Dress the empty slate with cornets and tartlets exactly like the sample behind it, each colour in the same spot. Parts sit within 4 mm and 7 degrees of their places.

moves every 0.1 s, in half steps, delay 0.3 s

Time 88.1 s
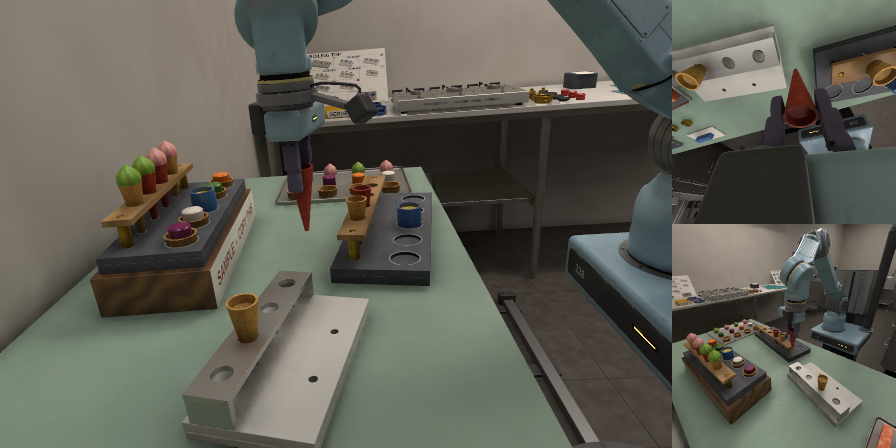C522 R483541388500600500525500597031e555465413

R547482592500498498500
R547488592500498498500
R545498594500496500500
R545508592
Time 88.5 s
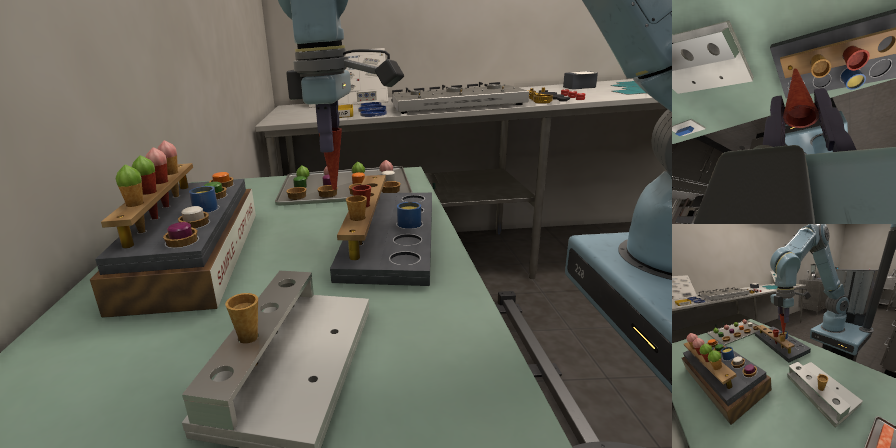C522 R493535408500600500523500597031e568457421

R544524590
R540540581502498500500
R532550562
R522550542
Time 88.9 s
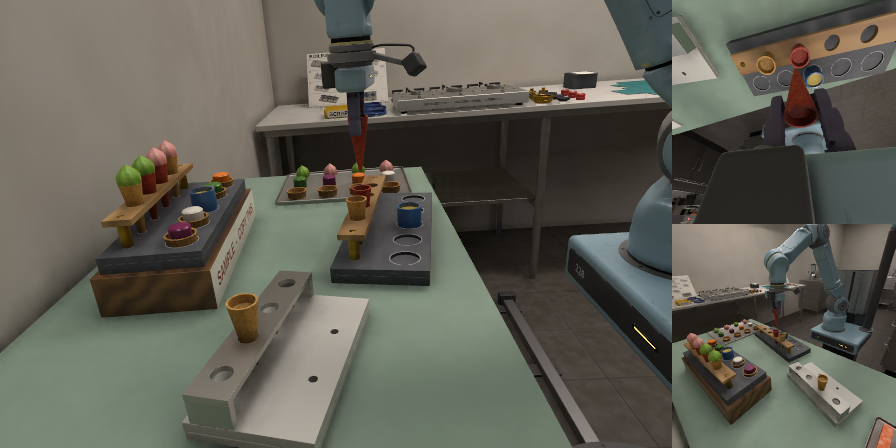C522 R504535428500600499521501598031e578452427

R512540524
R505524511500500500500e494508518
R501512504
R500504502
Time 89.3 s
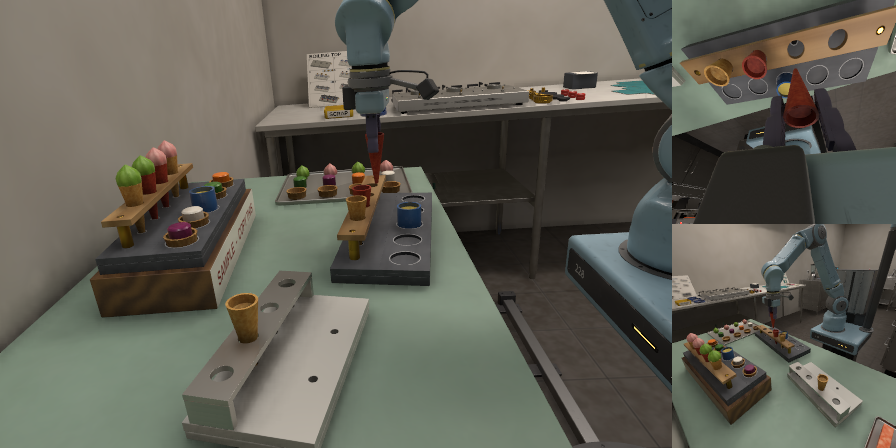C522 R510545440500600500520500598031e580453432

hold
hold
hold
hold
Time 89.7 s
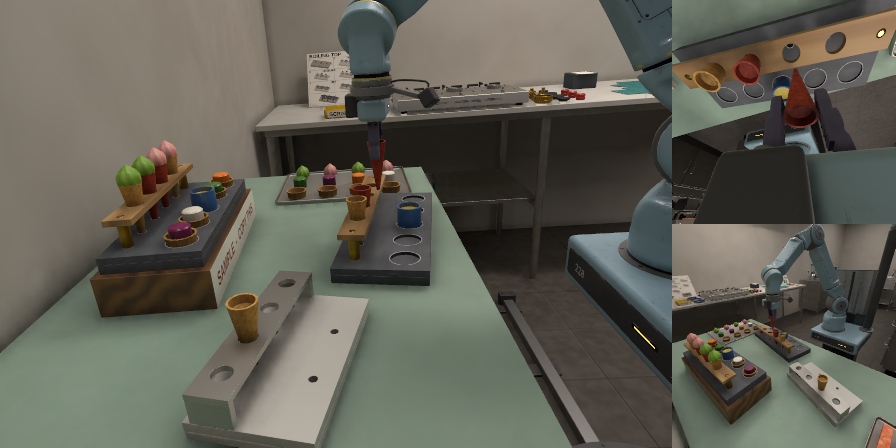C522 R511548441500600500520500598031e580454435

hold
R490502500
R480504503
R476512504
R480522503498500499500
R490536500
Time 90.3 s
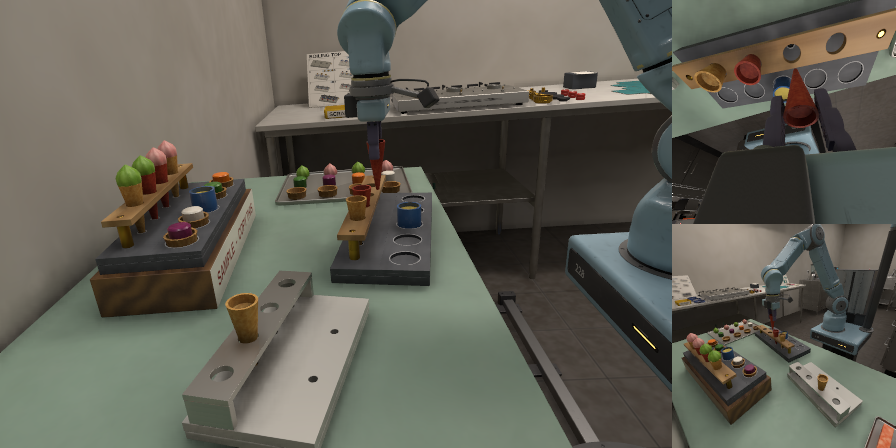C522 R510548441500600500520500598031e579454435

R498548500
R500546500
R500538500
R500528500
